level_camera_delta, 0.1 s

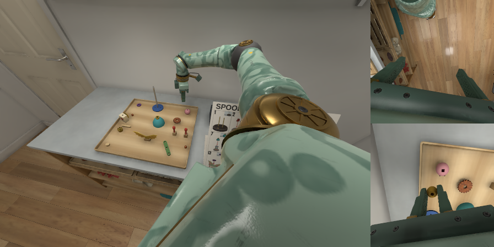R -12 449 606, 0 100 0, 13 0 -99, 21. L -383 225 -133, 0 100 0, -57 0 -82, 110. Base. Head -55 48. Camera 550, 0 74 67, 100 0 0

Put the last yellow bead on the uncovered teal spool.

R560481502499505500494 L500500500 B500500500
